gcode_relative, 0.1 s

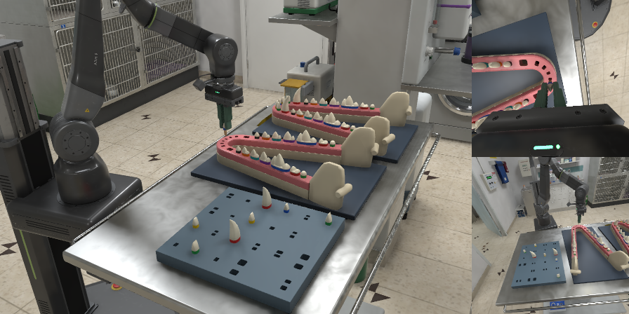R 396 262 971, 0 0 -100, -94 34 0, 11. Base. Camera 907 -880 1494, -35 82 -45, 93 37 -5

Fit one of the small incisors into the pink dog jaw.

G91 G1 X-0.1 Y0.0 Z-5.9 A0.0 B0.0 C0.0 S0.0
